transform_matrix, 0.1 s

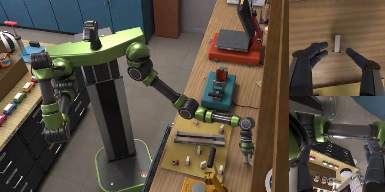R 229 -250 1438, 0 0 -100, 100 0 0, 126, tips 0 -75 146, 12 74 147, -12 74 147. L 640 696 920, 25 24 -94, 69 -73 0, 42, tips 0 31 145, 12 -29 147, -12 -29 147. Base. Camera 1437 -13 2437, -70 12 -70, 26 96 -8
right matrix: 0.000 1.000 -0.002 0.229 1.000 0.000 -0.001 -0.250 -0.001 -0.002 -1.000 1.438; gripper: 0.126; thumb: 0.000 -0.075 0.146; index: 0.012 0.074 0.147; middle: -0.012 0.074 0.147
left matrix: 0.682 0.688 0.250 0.640 0.645 -0.726 0.238 0.696 0.346 -0.001 -0.938 0.920; gripper: 0.042; thumb: 0.000 0.031 0.145; index: 0.012 -0.029 0.147; middle: -0.012 -0.029 0.147
base: 0.000 0.000 0.000

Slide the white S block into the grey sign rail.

right matrix: 0.000 1.000 -0.002 0.230 1.000 0.000 0.001 -0.250 0.001 -0.002 -1.000 1.438
left matrix: 0.680 0.691 0.246 0.642 0.649 -0.723 0.236 0.698 0.341 -0.001 -0.940 0.911; gripper: 0.033; thumb: 0.000 0.026 0.146; index: 0.012 -0.024 0.147; middle: -0.012 -0.024 0.147
